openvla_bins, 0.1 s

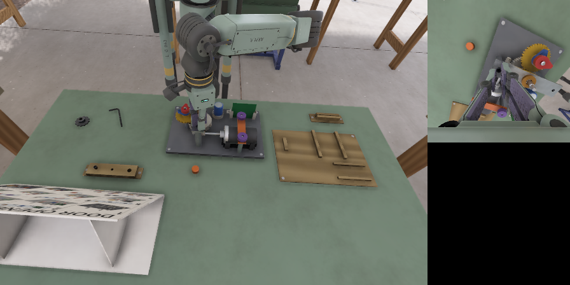R -39 -56 613, -3 60 80, -34 -76 55, 9. Base. Camera 1411, 4 -60 -80

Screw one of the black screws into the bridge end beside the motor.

128 129 127 126 155 164 13 128 128 128
